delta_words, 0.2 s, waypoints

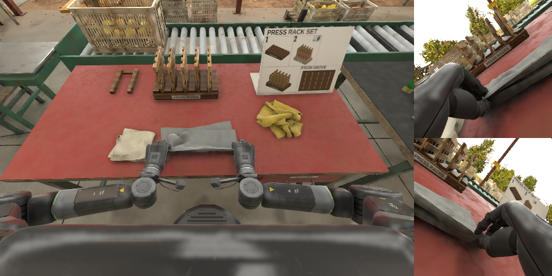R 118 581 306, 2 82 57, 3 -57 82, 0, tips 13 49 120, 24 55 125, 2 57 125, -13 51 122, -28 53 109. L -162 582 306, 2 82 57, -3 57 -82, 0, tips 15 -38 125, 22 -53 126, 3 -52 126, -13 -48 122, -28 -49 109. Base. Head 0 57. Camera 1416, 0 85 53, 100 0 0

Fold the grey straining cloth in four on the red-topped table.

R right 1 down 1 away 1 tipnear 1 open 40t503467504i497520501m503518499r500518500l501520500 L left 1 tipnear 1 open 40t500520499i499476499m502477499r501480499l499476500 B500499500 E501500
